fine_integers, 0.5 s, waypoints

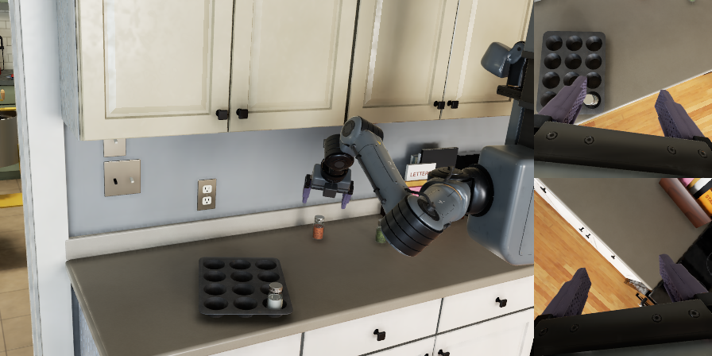R 274 -359 434, 42 33 -85, 86 -45 25, 94. L 240 481 355, 57 -15 -81, -35 -93 -8, 94. Base. Camera -1092 1113 887, 90 -31 -31, -31 -95 6
27434,-35851,43401,-24909,-16248,-8496,9400,23992,48076,35475,28930,-5633,9654,9400,0,0,0

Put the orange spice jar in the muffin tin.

27408,-35879,43407,-24913,-16248,-8485,9400,38681,40306,28445,29456,-3257,9964,9400,-28,-26,-2
